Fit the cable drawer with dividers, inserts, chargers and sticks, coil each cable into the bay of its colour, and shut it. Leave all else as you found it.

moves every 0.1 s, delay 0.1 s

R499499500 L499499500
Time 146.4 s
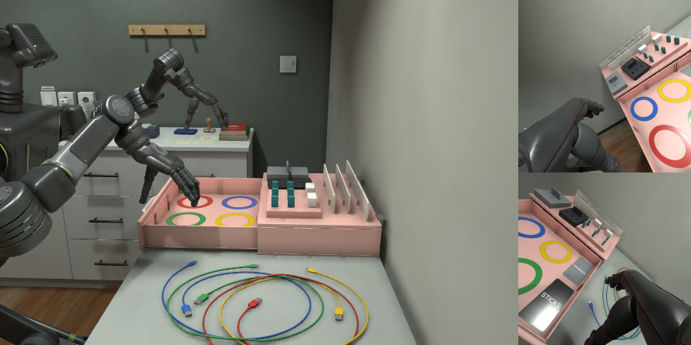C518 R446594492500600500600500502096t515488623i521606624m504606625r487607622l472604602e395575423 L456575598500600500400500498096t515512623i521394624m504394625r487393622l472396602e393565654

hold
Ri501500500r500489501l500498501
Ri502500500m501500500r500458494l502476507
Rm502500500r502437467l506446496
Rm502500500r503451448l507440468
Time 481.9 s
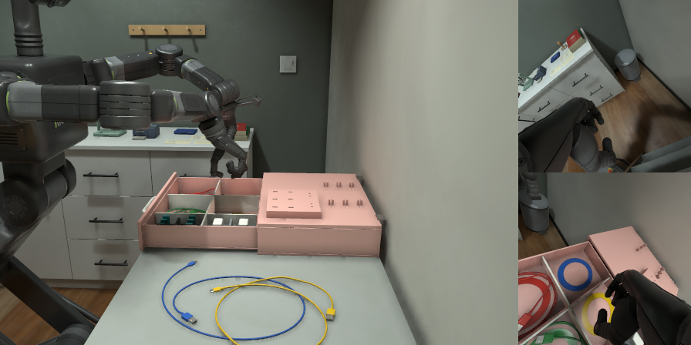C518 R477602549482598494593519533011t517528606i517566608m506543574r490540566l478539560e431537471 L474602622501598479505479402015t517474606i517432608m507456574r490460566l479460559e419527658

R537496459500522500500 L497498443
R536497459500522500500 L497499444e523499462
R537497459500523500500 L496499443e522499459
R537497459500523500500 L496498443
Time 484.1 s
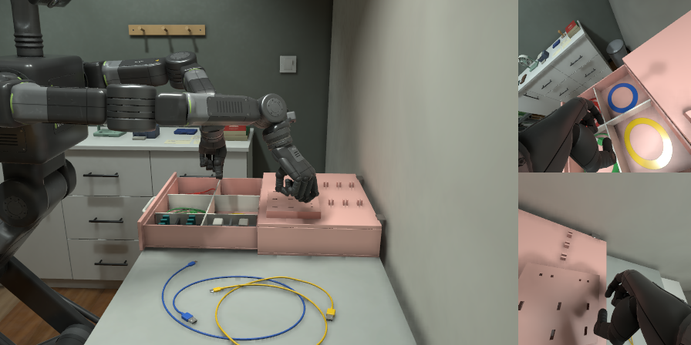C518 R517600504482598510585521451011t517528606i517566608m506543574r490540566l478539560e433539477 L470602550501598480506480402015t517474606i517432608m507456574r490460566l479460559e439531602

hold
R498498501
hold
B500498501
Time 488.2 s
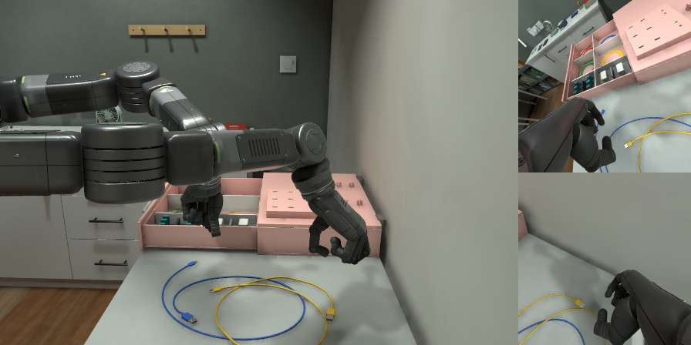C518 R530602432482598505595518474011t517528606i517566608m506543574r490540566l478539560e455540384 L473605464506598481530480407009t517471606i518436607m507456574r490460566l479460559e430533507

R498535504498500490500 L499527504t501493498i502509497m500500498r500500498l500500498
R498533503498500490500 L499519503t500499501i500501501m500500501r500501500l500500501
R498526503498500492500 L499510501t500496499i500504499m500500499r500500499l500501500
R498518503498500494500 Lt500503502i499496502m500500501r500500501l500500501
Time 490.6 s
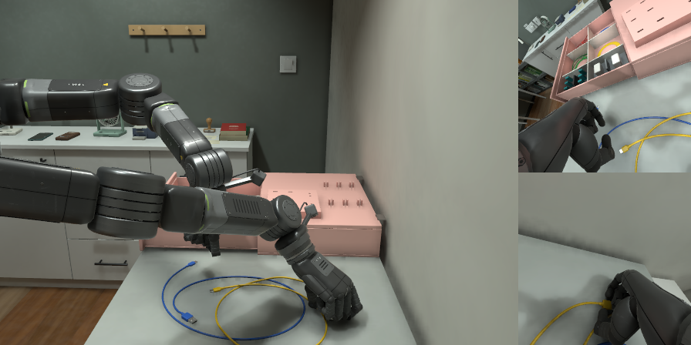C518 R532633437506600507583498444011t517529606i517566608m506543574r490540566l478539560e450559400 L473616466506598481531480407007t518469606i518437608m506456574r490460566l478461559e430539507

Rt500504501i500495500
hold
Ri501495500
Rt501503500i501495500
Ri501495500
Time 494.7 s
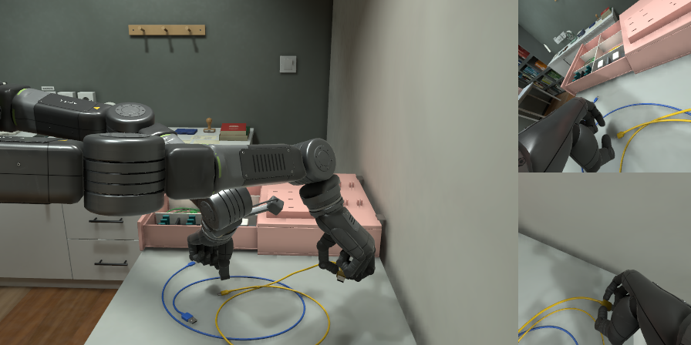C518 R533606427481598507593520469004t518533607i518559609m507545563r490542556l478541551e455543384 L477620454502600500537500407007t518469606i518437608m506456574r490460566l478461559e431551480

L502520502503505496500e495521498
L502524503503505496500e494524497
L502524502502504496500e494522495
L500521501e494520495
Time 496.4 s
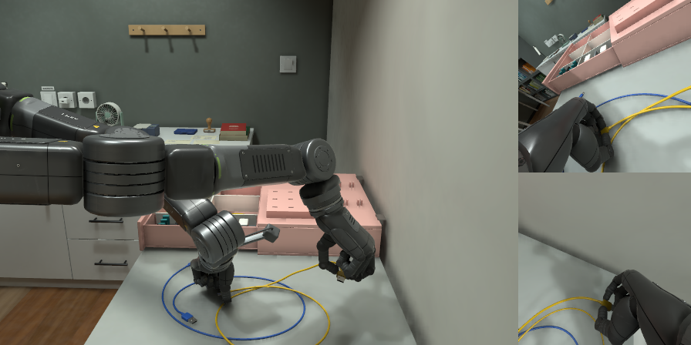C518 R533606427481598507593520469004t518533607i518559609m507545563r490542556l478541551e455543384 L479633454508600504531501405001t517466607i519443608m506456574r490460566l478461559e428563478

Lt501493496i501507496m500500497r500500497l500500498
Lt501489495i502510494m500500497l501500497
Lt501490496m500500497r500500497
Lm500500497r500500497l501499498
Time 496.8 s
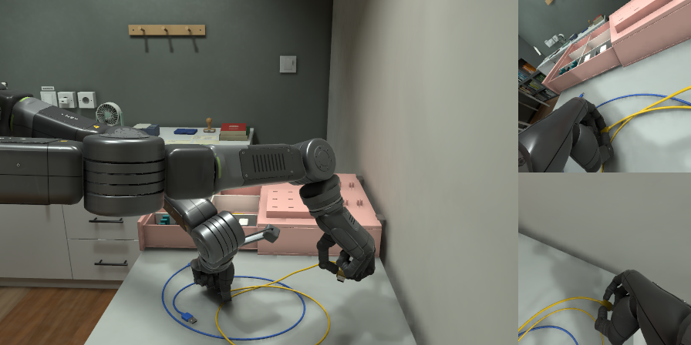C518 R533606427481598507593520469004t518533607i518559609m507545563r490542556l478541551e455543384 L479633454507600504531501405000t518465605i519444607m506456571r490460563l479461557e428563478

Lm500500497r500500497l501500498
Li502510495m500500497r500500497l500500498
hold
Lm500500497r500499497l500500498
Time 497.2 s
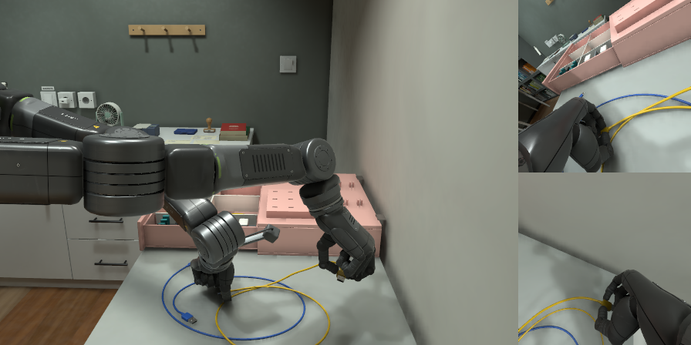C518 R533606427481598507593520469004t518533607i518559609m507545563r490542556l478541551e455543384 L479633454507600504531502405000t518465605i519444607m506456568r491460560l479460554e428563477

hold
L499496500m500500497l500499498
L499489500
R498498499500500501500 L499476502498500500500t501490496m500499498r499499499l500499499
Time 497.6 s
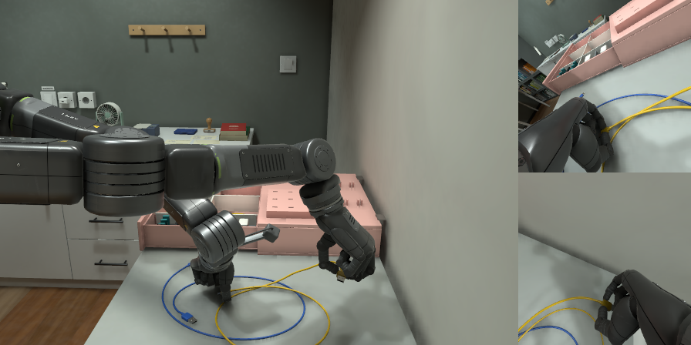C518 R533606427481598507593520469004t518533607i518559609m507545563r490542556l478541551e455543384 L479633454507600504531501405000t518465605i519444608m506456564r491459557l479460552e428563478

R497496497501499502500 L499462504496500500500
R496493493501498504500 L500451508491500500500
R494490489502497506500 L501447511486501500500r500498499l500499499
R491484486502497508500 L501446514482501500500e503467549
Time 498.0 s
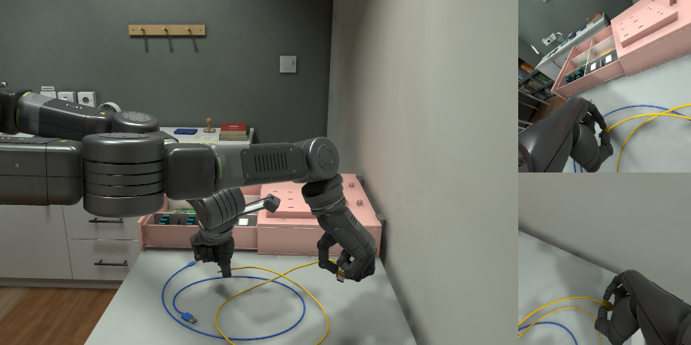C518 R532604424476597508593525472004t518533607i518559609m507545563r490542556l478541551e455542382 L480615456508599493530491405000t518463605i519444609m506455563r490458556l478459551e431553491

R487476487502497508500 L499447516482501499500e500458548
R483466490501497507500 L495448516485501499500e496451543
R478457493501497506500 L492450517488501498500e493451537
R475451495501497505500 L490451518490500498500e489455534
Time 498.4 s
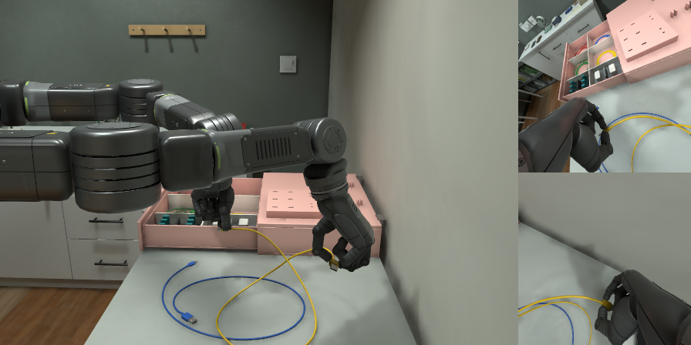C518 R526593420466594509591535476004t518533607i518559609m507545563r490542556l478541551e455536374 L479595461509596472528471409000t518463606i519444609m506455563r490457556l478458551e430535509

R474448496501497505500 L490451519491500498500e485460533
R473448498501497505500 L489451519491500498500
R474448500502497504500 L489452518492501498500e482465526
R472449505502498503500 L488453516492501499500e481467523
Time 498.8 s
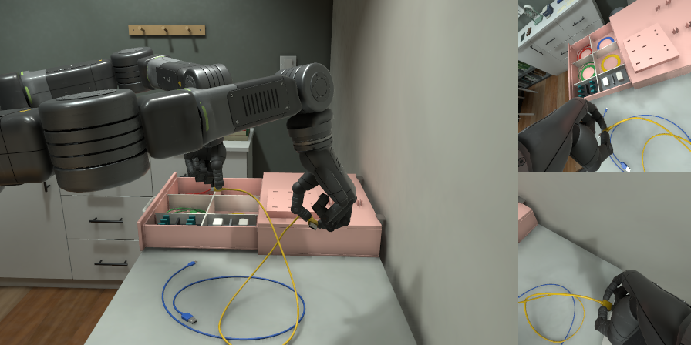C518 R517575419461592509590540480004t518533607i518559609m507545563r490542556l478541551e454528368 L475578467512592462527460412000t518463606i519444609m506455563r490457556l478458551e425524519

R471451510503499502500 L486453513493501501500e483471517
R470452515503501501500 L484455510494502502500e483474514
R470452519504501500500 L483455509494502502500t501492496i502511493e483473511
R469453521504502500500 L483456508495502503500e481470508
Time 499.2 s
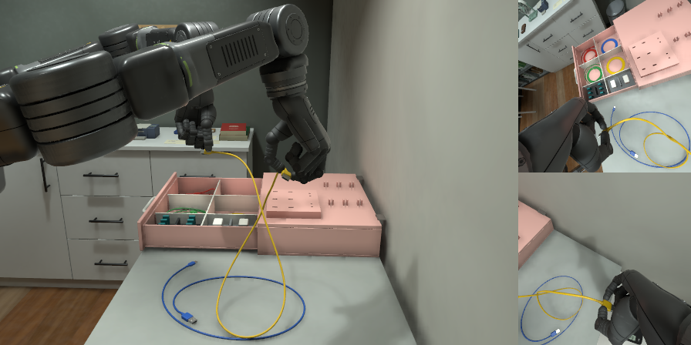C518 R504553424460591513589542482004t518533607i518559609m507545563r490542556l478541551e451517363 L469558472510588453526452416000t518463606i519444609m506455563r490457556l478458551e416509528

R468453522504502500500 L482455508495502503500e482473506
R468453521504502500500 L482455507495503503500e480471504
R468453521505501500500 L482456507494503503500e478470503
R470453520505501499500 L483456507494503503500e478471501
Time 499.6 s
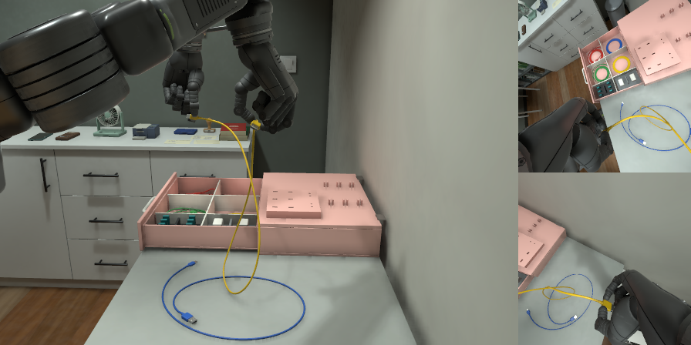C518 R494538432461590518589542482004t518533607i518559609m507545563r490542556l478541551e449511365 L463543474505585447525448419000t518463606i519444609m506455563r490457556l478458551e410500530

R471456520504501499500e489472510 L483459507495502503500e480475499
R475463516503501500500e489474509 L486465506496502502500e484480498
R482473512502501500500 L490474504497502501500e489487499
R489483507502501500500 L494484502
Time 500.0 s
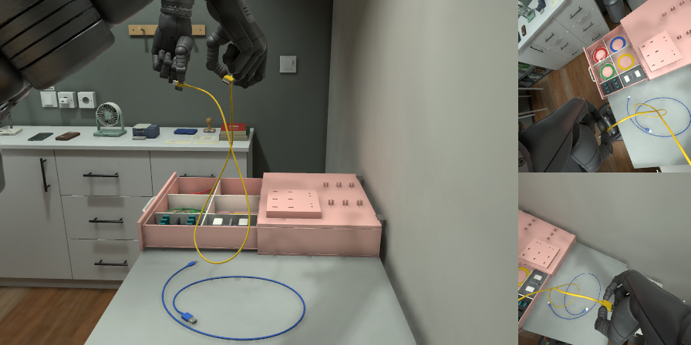C518 R483521440462589524589542483004t518533607i518559609m507545563r490542556l478541551e445499369 L457526477501581441524443422000t518463606i519444609m506455563r490457556l478458551e401489530

L497493501
hold
hold
hold
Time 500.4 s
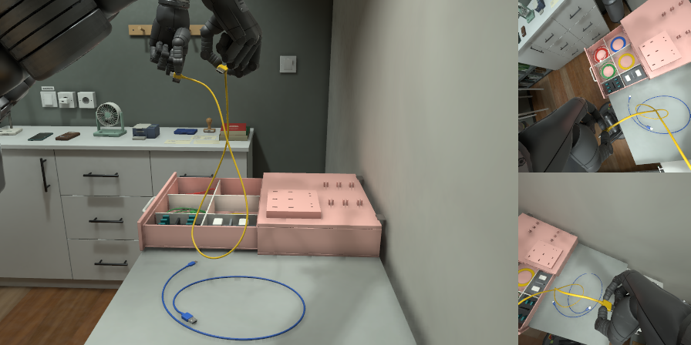C518 R482519441462589525589543483004t518533607i518559609m507545563r490542556l478541551e444498369 L456525477500581441524442422000t518463606i519444609m506455563r490457556l478458551e400488530

hold
hold
L499499499
hold
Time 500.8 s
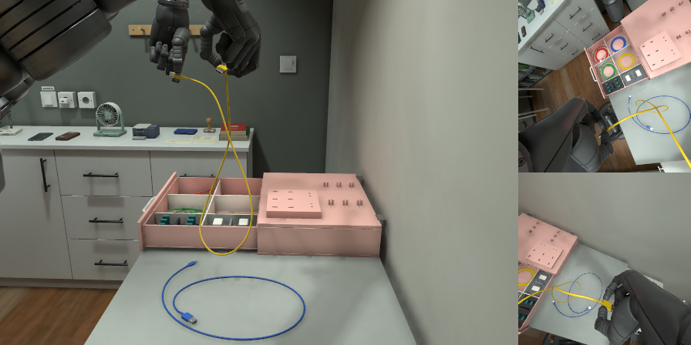C518 R482519441462589525589543483004t518533607i518559609m507545563r490542556l478541551e444498369 L456525477500581441524442422000t518463606i519444609m506455563r490457556l478458551e400488530

hold
hold
hold
hold
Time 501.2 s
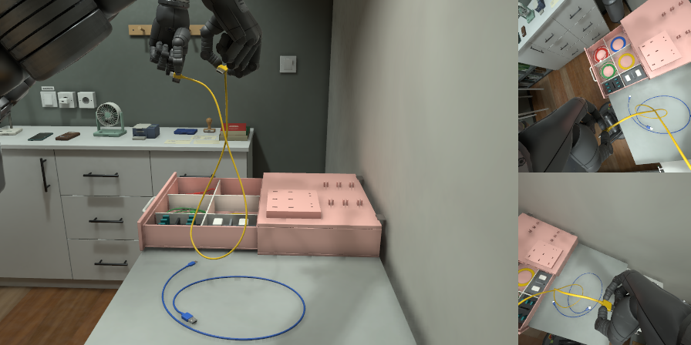C518 R482519441462589525589543483004t518533607i518559609m507545563r490542556l478541551e444498369 L456525477500581441524442422000t518463606i519444609m506455563r490457556l478458551e400488530

hold
hold
hold
Lt500493496i502511492
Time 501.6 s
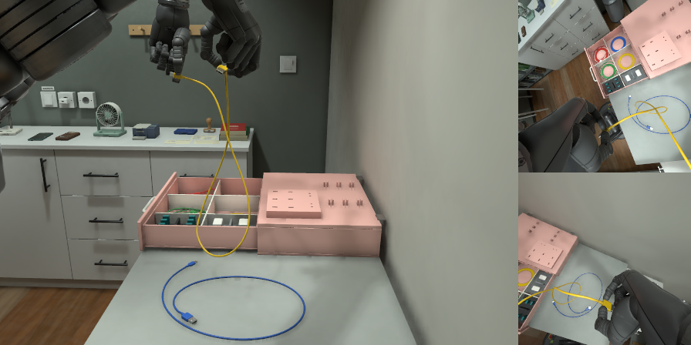C518 R482519441462589525589543483004t518533607i518559609m507545563r490542556l478541551e444498369 L456525477500581441524442422000t518463606i519444609m506455563r490457556l478458551e400488530

hold
hold
hold
hold
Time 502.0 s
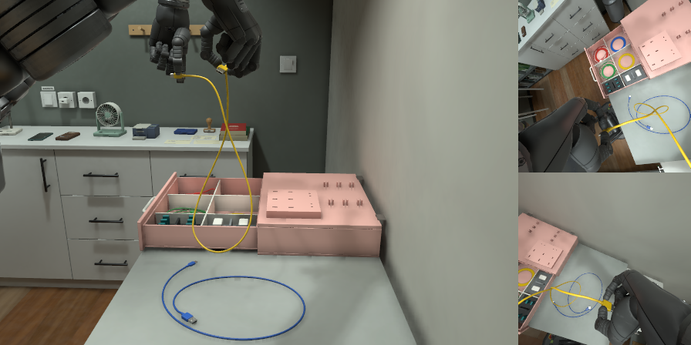C518 R482519441462589525589543483004t518533607i518559609m507545563r490542556l478541551e444498369 L456525477500581441524442422000t518463605i523445609m506455563r490457556l478458551e400488530

hold
hold
hold
hold
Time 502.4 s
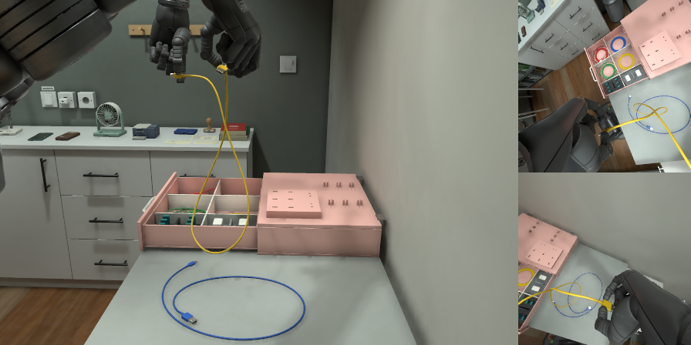C518 R482519441462589525589543483004t518533607i518559609m507545563r490542556l478541551e444498369 L456525477500581441524442422000t518463605i523445609m506455563r490457556l478458551e400488530

hold
hold
Lt501492497
hold
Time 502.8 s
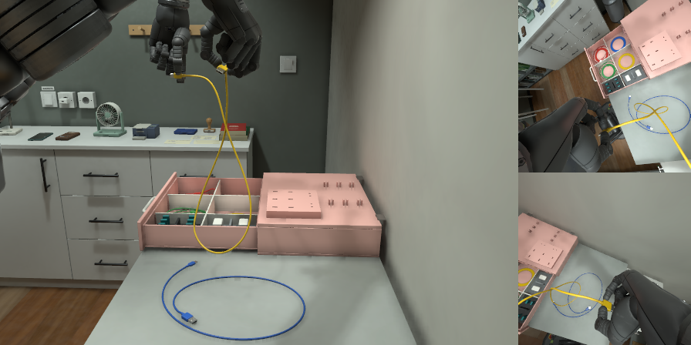C518 R482519441462589525589543483004t518533607i518559609m507545563r490542556l478541551e444498369 L456525477500581441524442422000t518463605i523445609m506455563r490457556l478458551e400488530

hold
hold
hold
Lt502492497i498511492
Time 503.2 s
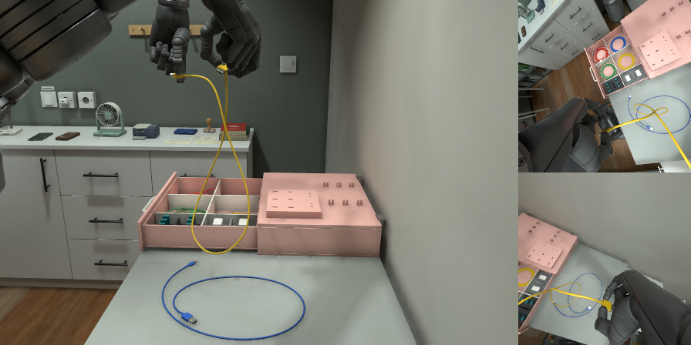C518 R482519441462589525589543483004t518533607i518559609m507545563r490542556l478541551e444498369 L456525477500581441524442422000t518463605i523445609m506455563r490457556l478458551e400488530

hold
B500503499
B501510496
B503519493
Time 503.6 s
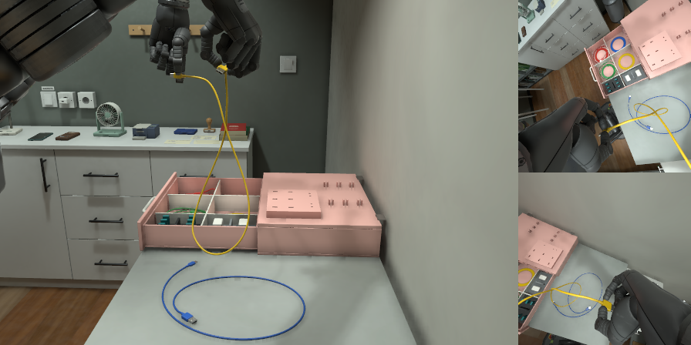C518 R482519441462589525589543483004t518533607i518559609m507545563r490542556l478541551e444498369 L456525477500581441524443422000t518463605i522444609m506455563r490457556l478458551e400488530

B504527491
B505535488
L498500504 B506543485
Lt503493497 B507549483
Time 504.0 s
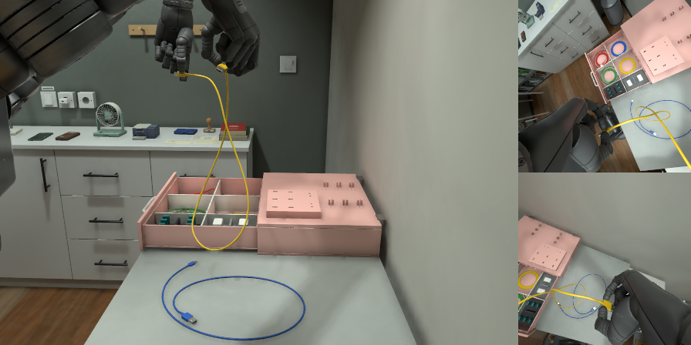C518 R481519451463589527588543479004t518533607i518559609m507545563r490542556l478541551e441498382 L457525489498581441521443421000t518463605i522444609m506455563r490457556l478458551e403488545

B507554482
B508558480
B509561478
B510564477
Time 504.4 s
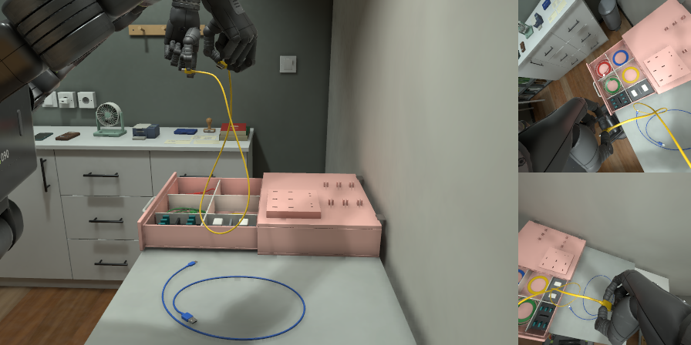C518 R480519466465589529587543475004t518533607i518559609m507545563r490542556l478541551e437498396 L458525505495581441517443420000t518463605i522444609m506455563r490457556l478458551e406488560

B510566477
B510566477
B509565477
B509563478
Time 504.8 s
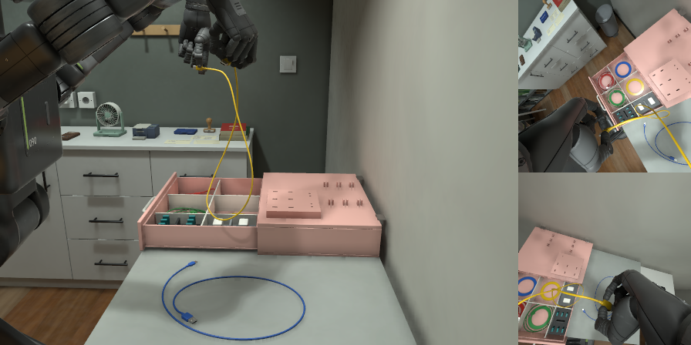C518 R481519486467589531585543469004t518533607i518559609m507545563r490542556l478541551e433499418 L462525526491581441511442419000t518463605i522444609m506455563r490457556l478458551e414488584

B509560479
B508555481
B507550482
L499499497t504493497 B506544484
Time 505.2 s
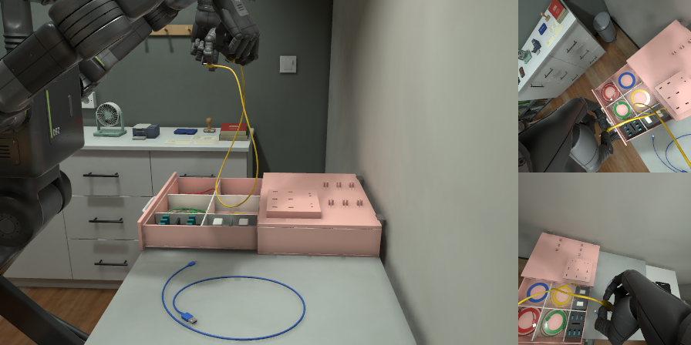C518 R483519506469589533583542463004t518533607i518559609m507545563r490542556l478541551e430498444 L466525547487580442506442419000t518463605i522444609m506455563r490457556l478458551e423488611

B505537487
L498499497500500500500 B504529490
B503521493
B501513495
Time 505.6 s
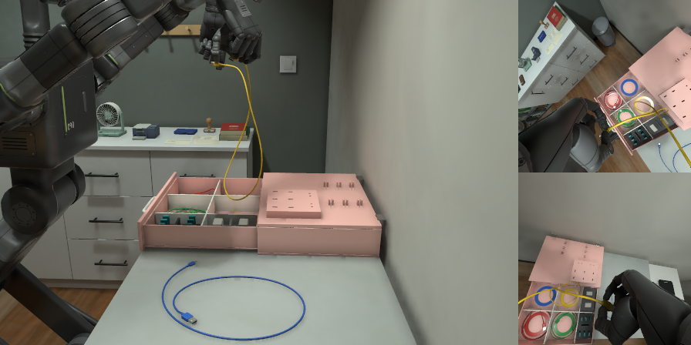C518 R484519515470589534582542461004t518533607i518559609m507545563r490542556l478541551e430499453 L468525556485580442503442419000t519463605i522444609m506455563r490457556l478458551e428488620

hold
hold
hold
hold
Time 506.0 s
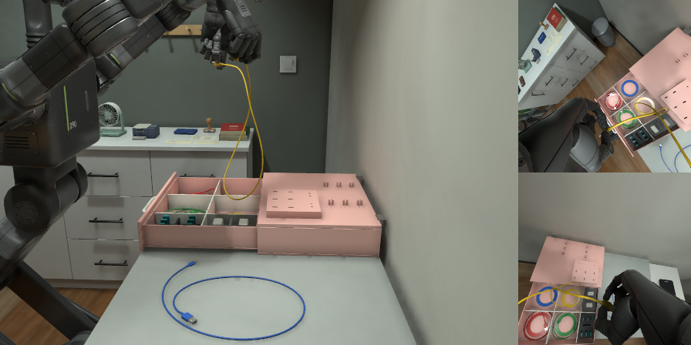C518 R484519515470589534581542460004t518533607i518559609m507545563r490542556l478541551e429499455 L468525557485580443503442418000t519463605i522444609m506455563r490457556l478458551e429488623

hold
L500499502
hold
hold
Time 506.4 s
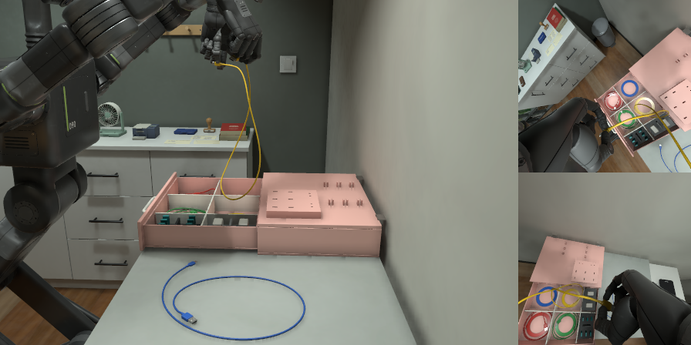C518 R484519515470589534581543460004t518533607i518559609m507545563r490542556l478541551e429498456 L469525557485580443503442418000t519463605i522444609m506455563r490457556l478458551e429488623

hold
hold
hold
hold
R498508499 L498508502
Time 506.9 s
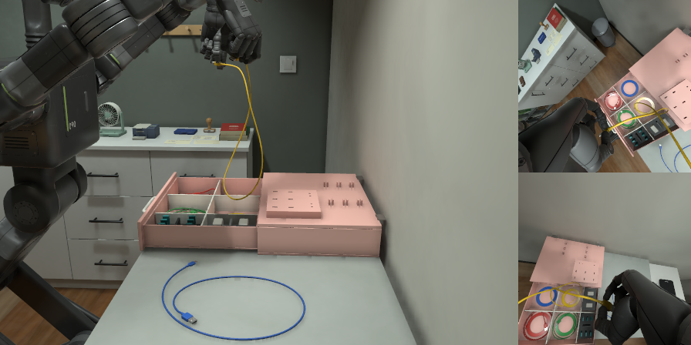C518 R484519515470589534581543460004t518533607i518559609m507545563r490542556l478541551e429498456 L469525557485580443503442418000t519463605i522444609m506455563r490457556l478458551e429488623

R496520498 L497520505
R495537496 L495537508
R494549495 L494549511
R492558494 L493557512e502520523
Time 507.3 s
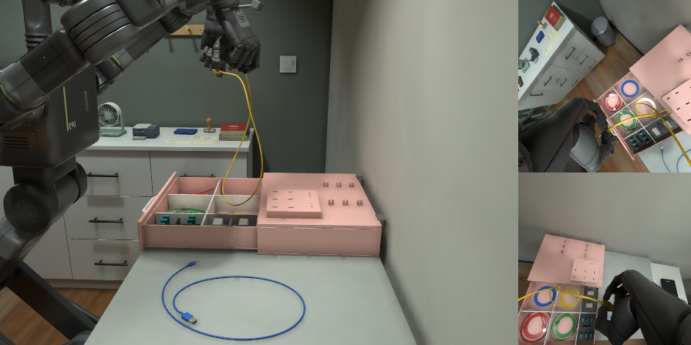C518 R483526514470589534581542460004t518533607i518559609m507545563r490542556l478541551e430502452 L468532559485580443503442418000t519464605i522444609m506455563r490457556l478458551e429491627

R491560493 L492559514501500500500
R489558489499500499500 L493556516502499499500
R487555483498501499500 L495551520503498499500
R483549473496503498500 L499541527506497498500
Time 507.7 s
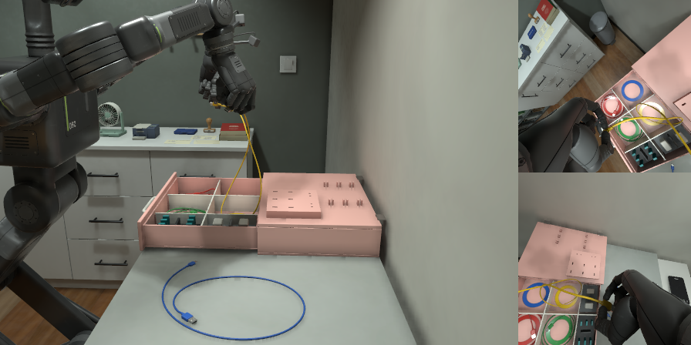C518 R480550512470589534582542460004t518533607i518559609m507545563r490542556l478541551e429514442 L466556564485581443503443418000t519464605i522444609m506455563r490457556l478458551e430500635

R479543464494505498500 L503533534510496497500e496508512
R476538457493506498500e476513467 L506526539512495495500e494503510
R475536455492506498500e474511469 L507522540513495495500
R475535453492507498500 L507522542514495495500
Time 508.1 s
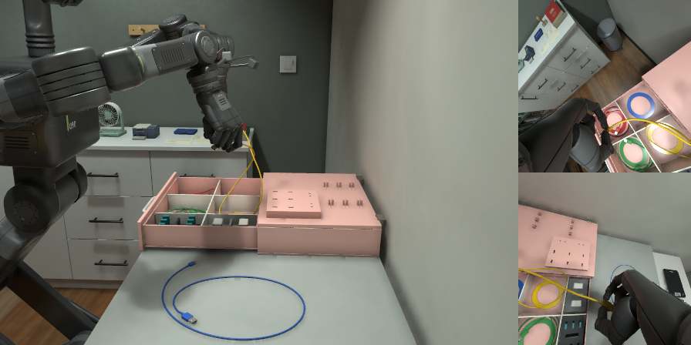C518 R473568499474592529580537453004t518533607i518559609m507545563r490542556l478541551e422521430 L467571577491587452505452412000t519464605i522444609m506455563r490457556l478458551e429504641

R475536455491507498500 L507523541513495495500
R477534458492507499500 L506524536512499496500
R478531463493506499500 L505525527510504496500
R482526472495505500500 L504528512507514497500
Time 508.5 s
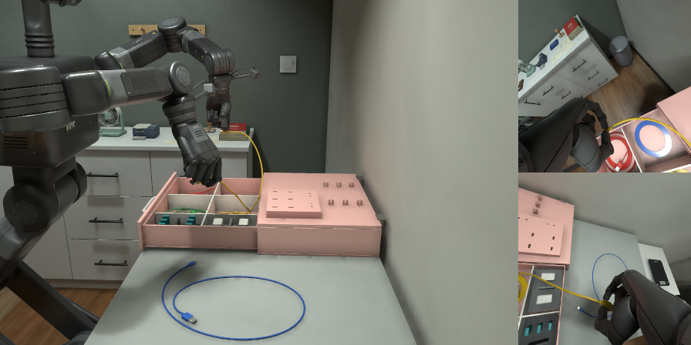C518 R464583481479596521576529442004t518533607i518559609m507545563r490542556l478541551e411527419 L471580593499594467508467406000t519464605i522444609m506455563r490457556l478458551e427507645

R484522481497504500500 L502530497504524497500
R488517488499504500500 L500532486502531499500e510509493
R489516491499504500500 L499532481501533499500
R490515493500504500500 L498531479500530500500
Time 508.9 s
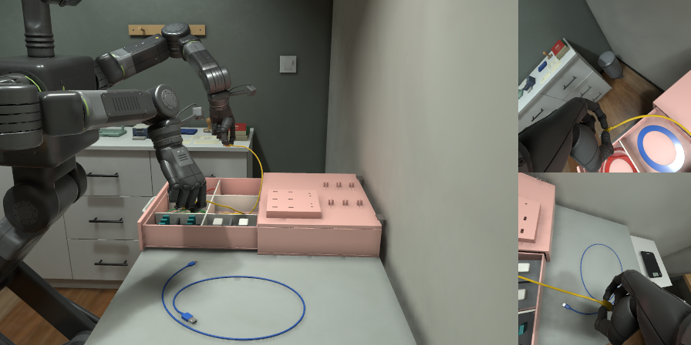C518 R457593472481597518572526436004t518533607i518559609m507545563r490542556l478541551e404532414 L472592594494597475480474406000t519464605i522444609m506455563r490457556l478458551e430511644

R491513495500504500500 L496527479500524500500e512522495
R493509497500504500500 L494518481500508500500e512519493
R495506500500503500500 L491509483500491499500
R498503502500503500500 L489500485499476499500
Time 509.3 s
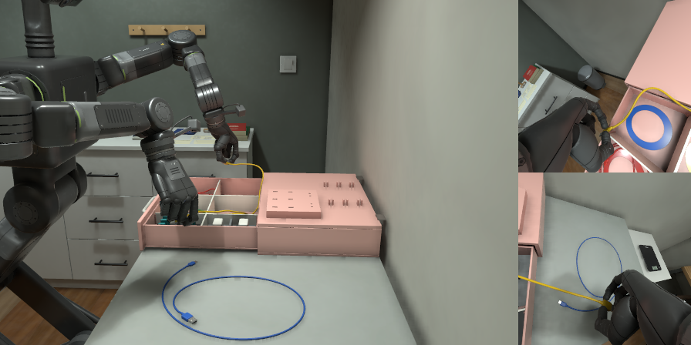C518 R454598469482597519568526432004t518533607i518559609m507545563r490542556l478541551e402534412 L470604585487597478453474415000t519464605i522444609m506455563r490457556l478458551e436518639

R499501503500502500500 L486497485499468500500
R500500504500502500500 L486494486500464500500
R499500504500503500500 L486494486500464500500
R499500504i504481486r500501499l500501500 L487495486500464500500e508498484
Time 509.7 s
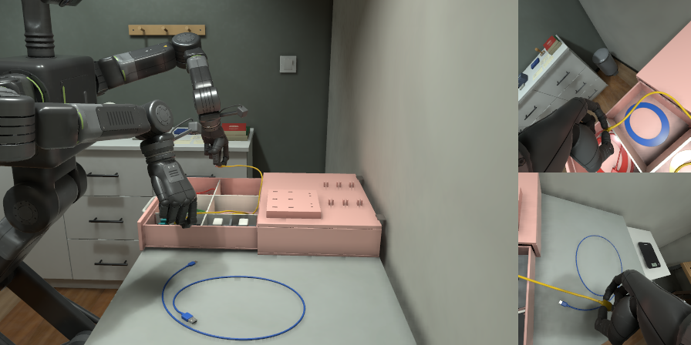C518 R454599470482596519566526430004t518533607i518559609m507545563r490542556l478541551e403535413 L466603580497597474487474404000t519464605i522444609m506455563r490457556l478458551e439519634

R499499504500502500500 L487495486500464500500
R499500505500502500500 L487494486500464500500
R499500504500503500500 L486495486500465500500
R499500504500503500500 L487495485500465500500
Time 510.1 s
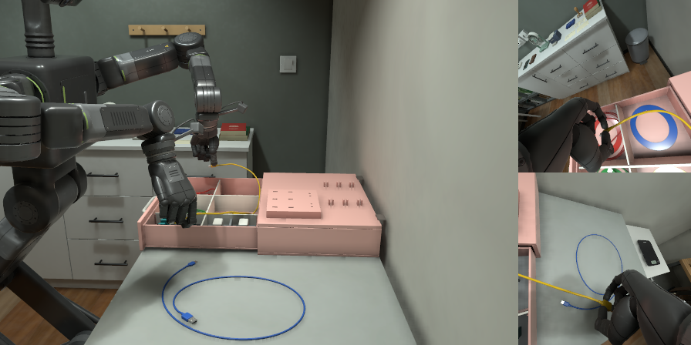C518 R454600471483596520564526428004t518533607i518559609m507545563r490543555l478542551e405535414 L462601574509597476533474409000t519464605i522444609m506455563r490457556l478458551e442519628

R499500504500503500500 L487495485500465500500
R499500505 L489495485499464500500
R499500504499502500500 L491496485499464500500e502499494
R499499504 L500498481499464501500
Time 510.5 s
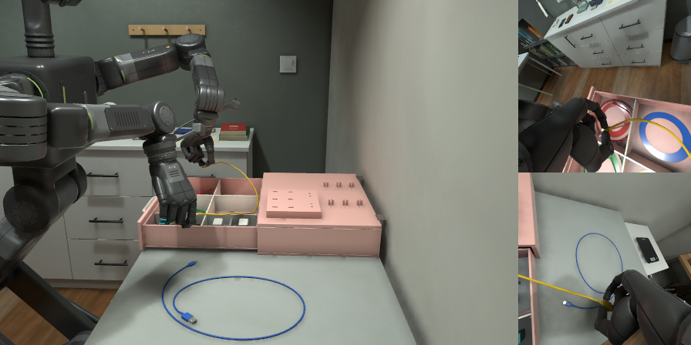C518 R454600473483596521561527425004t519533607i518559609m507545563r490543555l478542551e406535415 L457600568519597483572474435000t519464605i522444609m506455563r490457556l478458551e444519625

R499499502500501499500 L510500478499465501500
L520503473498464502500
L527505470498464502500
R499499501 L530506469497465502500
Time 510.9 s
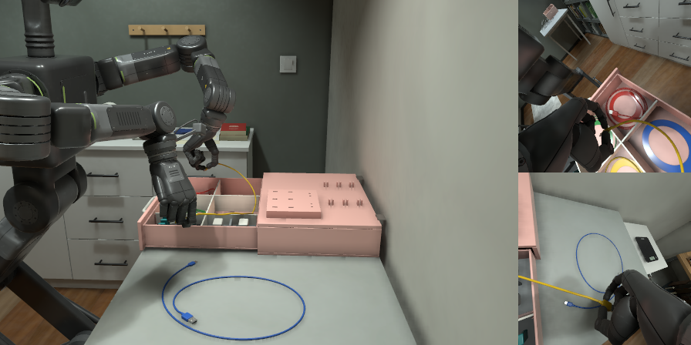C518 R454600474484597521560526424004t519533607i518559609m507545563r490543555l478542551e407535415 L461600560524597493594475478000t519464605i522444609m506455563r490457556l478458551e446521620

L531506469497465501500
L530506468496466501500
L527506466494469500500
L523508458489475499500
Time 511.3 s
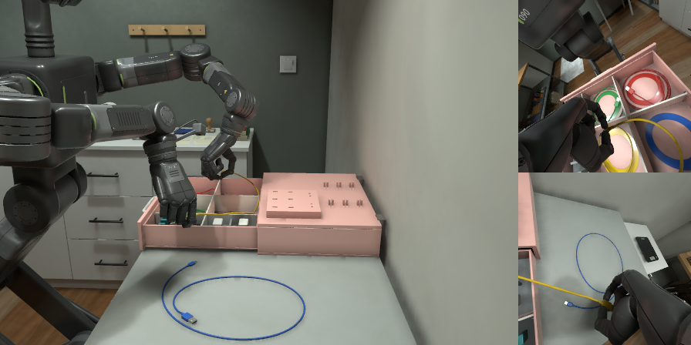C518 R454600474484597521560526424004t519533607i518559609m507545563r490543555l478542551e407535415 L474603546522598501593479530000t519464605i522444609m506455563r490457556l478458551e450528610

L518510451485481498500
L514512444482487497500
L511512442480490495500
L508513447480492494500
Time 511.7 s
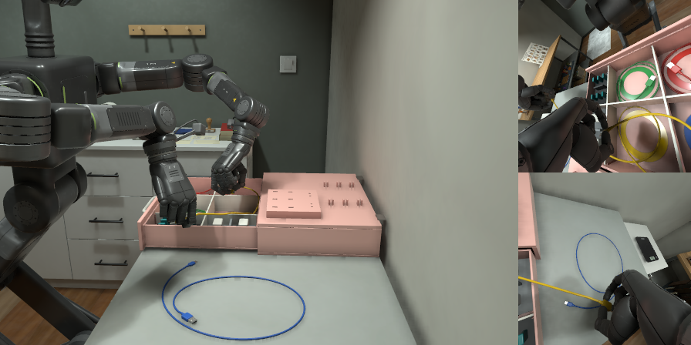C518 R454600474484597521560526424004t519533607i518559609m507545563r490543555l478542551e407535415 L481607525524596488582487556000t519464605i522444609m506455563r490457556l478458551e451537602

L505511459482493494500e500520493
L499508489489496497500
L492505519495499500500
L489505545501501503500
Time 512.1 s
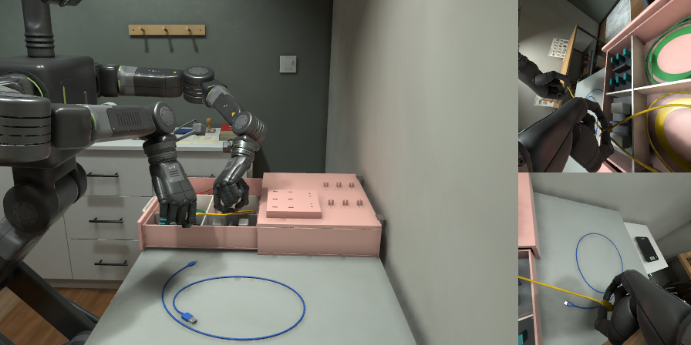C518 R454601473484597521560526424004t519533607i518559609m507545563r490543555l478542551e407535415 L483611511530591473576494564000t519464605i522444609m506455563r490457556l478458551e451543601

L490506555504501505500
L495513551508501507500
L500520540512500509500
L502527524517498513500
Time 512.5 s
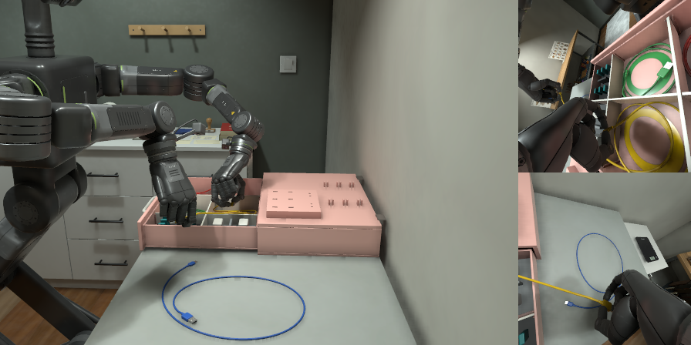C518 R454600474484597521560526424004t519533607i518559609m507545563r490543555l478542551e407535415 L480614530525594476577496564000t519464605i522444609m506455563r490457556l478458551e449542615

L503527511519497515500
L502521503516497513500
L501514501512498509500
L499506501506499505500
